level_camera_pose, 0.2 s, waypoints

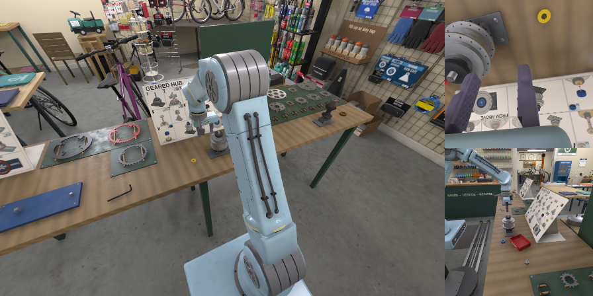R -95 487 575, 0 100 -1, -91 -1 -41, 46. Camera 641, 0 71 71, 100 0 0
R476622394500600499409499459046

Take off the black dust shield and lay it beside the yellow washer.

R486618398500600499409499459046
